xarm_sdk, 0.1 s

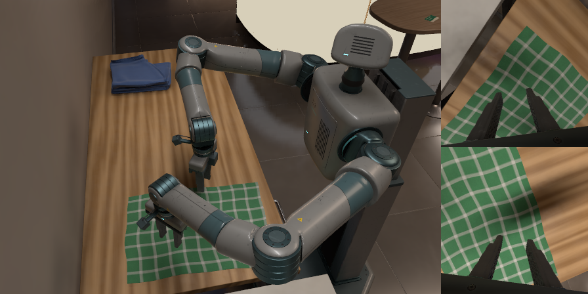R 511 -14 946, -1 -8 -100, -53 -84 7, 47. L 650 176 930, 2 -12 -99, 70 -71 9, 47. Base. Camera 652 892 1972, -16 -71 -68, -98 21 0
right.set_servo_cartesian([510.7, -14.5, 946.3, 175.8, -2.2, -32.1])
right.set_gripper_position(312)
left.set_servo_cartesian([650.5, 175.7, 929.8, 174.5, 4.0, 44.2])
left.set_gripper_position(314)
base.move(0.0, 0.0, 0.0)

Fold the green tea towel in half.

right.set_servo_cartesian([547.1, -31.9, 934.8, 177.0, -2.7, -41.9])
left.set_servo_cartesian([675.4, 181.1, 915.6, 176.1, 3.8, 53.4])
left.set_gripper_position(304)
